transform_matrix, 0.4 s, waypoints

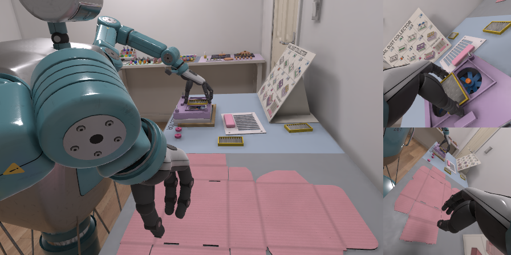R 432 -334 166, 0 0 -100, 34 94 0, 26, tips 15 26 124, 24 67 126, 6 67 125. L 392 501 74, 1 -2 -100, -100 -2 -1, 88, tips 15 5 125, 23 -99 127, 6 -97 125. Base. Camera 514 -613 418, -13 91 -39, 99 11 -6
right matrix: -0.939 0.344 -0.001 0.432 0.344 0.939 0.001 -0.334 0.002 0.001 -1.000 0.166; gripper: 0.026; thumb: 0.015 0.026 0.124; index: 0.024 0.067 0.126; middle: 0.006 0.067 0.125
left matrix: 0.020 -1.000 0.014 0.392 -1.000 -0.020 -0.015 0.501 0.015 -0.013 -1.000 0.074; gripper: 0.088; thumb: 0.015 0.005 0.125; index: 0.023 -0.099 0.127; middle: 0.006 -0.097 0.125
base: 0.000 0.000 0.000

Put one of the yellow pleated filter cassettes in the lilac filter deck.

right matrix: -0.939 0.344 -0.001 0.432 0.344 0.939 0.001 -0.334 0.001 0.000 -1.000 0.166; index: 0.024 0.068 0.126
left matrix: 0.019 -1.000 0.015 0.394 -1.000 -0.020 -0.015 0.499 0.015 -0.014 -1.000 0.087; gripper: 0.087; index: 0.023 -0.098 0.126
